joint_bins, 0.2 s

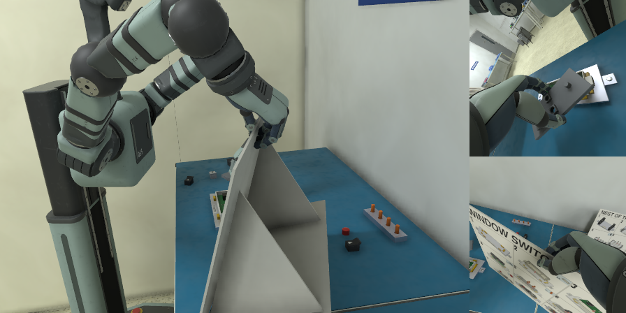R joints 151 34 4 39 53 -92 -57, 486 -440 345, -21 54 -82, 97 0 -25, 0, tips 12 32 104, 18 42 105, 3 42 105, -10 41 103. L joints 129 6 38 92 -6 -57 -101, 418 -22 85, -1 0 -100, 66 75 0, 51, tips 12 -7 105, 20 -71 105, 5 -71 105, -8 -36 47. Torso joints 663. Base. Camera 518 -1004 517, -12 93 -35, 99 10 -6

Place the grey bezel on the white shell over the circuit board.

128 128 128 128 128 128 128 2 128 128 128 128 128 128 128 128 128 128 128 128 129 115 130 125 122 116 116 115 128 128 128 128 128 128 128 128 128 128 128 128 128 128 128 128
